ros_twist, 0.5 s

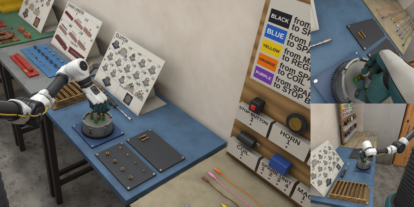R 568 -315 952, 1 7 -100, -20 -98 -7, 6, tips 17 32 106, 18 62 108, 6 44 74, -10 40 65, -22 39 59. Base. Camera -544 -845 1852, 80 20 -57, 28 -96 7

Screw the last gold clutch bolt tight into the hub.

twist: {linear: {x: 0.004, y: -0.004, z: -0.001}, angular: {x: 0.01, y: -0.03, z: 1.75}}
gripper: {position: 0.006}
thumb: {thumb_x: 0.000, thumb_y: 0.000, thumb_z: 0.000}
index: {index_x: 0.000, index_y: 0.000, index_z: 0.000}
middle: {middle_x: 0.000, middle_y: 0.000, middle_z: 0.000}
ring: {ring_x: 0.000, ring_y: 0.000, ring_z: 0.000}
little: {little_x: 0.000, little_y: 0.000, little_z: 0.000}
cmd_vel: {linear: {x: 0.000, y: 0.000}, angular: {z: 0.000}}
